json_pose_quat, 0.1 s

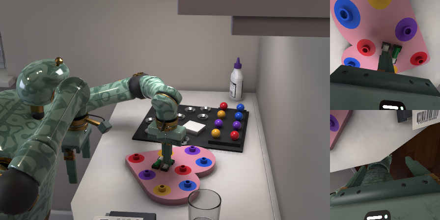R 369 -184 160, 0 0 -100, 0 -100 0, 110. L 575 41 49, 0 1 -100, -95 31 0, 0. Base. Camera 713 -1133 808, -11 89 -44, 99 12 -1
{"right": {"position": [0.369, -0.184, 0.160], "rotation": [0.000, 1.000, 0.000, -0.001], "gripper": 0.110}, "left": {"position": [0.575, 0.041, 0.049], "rotation": [0.003, -0.587, 0.810, 0.005], "gripper": 0.000}, "base": [0.000, 0.000, 0.000]}

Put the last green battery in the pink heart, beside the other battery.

{"left": {"position": [0.576, 0.041, 0.047], "rotation": [0.005, -0.586, 0.810, 0.006]}}
